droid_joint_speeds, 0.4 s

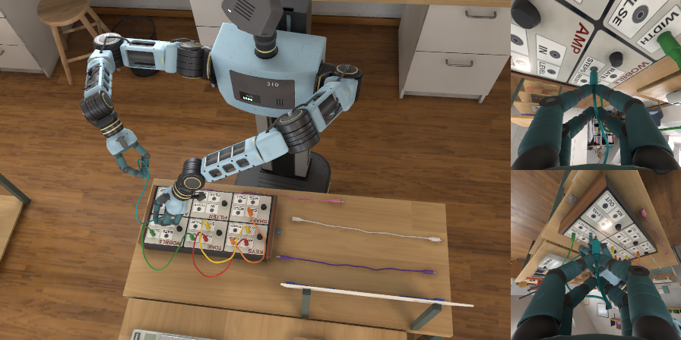R joints 129 94 -110 121 114 -69 -114, 443 -283 212, 41 53 -74, -79 61 0, 1, tips 19 -8 131, 19 10 131, -19 6 130, -19 -5 131. L joints 114 -12 -122 70 -71 32 117, 532 -212 104, 38 -49 -79, 80 60 1, 2, tips 19 6 131, 19 -12 131, -19 -6 130, -19 5 130. Torso joints 647. Base. Camera 965 296 1383, -45 -19 -87, -26 96 -8

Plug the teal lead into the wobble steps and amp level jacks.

[0.00, -0.01, -0.01, -0.01, 0.00, 0.00, -0.01, 1.00, 0.000, 0.000, 0.000, 0.000, 0.000, 0.000, 0.000, 0.000, 0.000, 0.000, 0.000, 0.000, -0.14, 0.00, 0.04, -0.05, -0.17, 0.02, 0.05, 1.00, 0.000, 0.000, 0.000, 0.000, 0.000, 0.000, 0.000, 0.000, 0.000, 0.000, 0.000, 0.000, 0.000, 0.000, 0.000, 0.000]
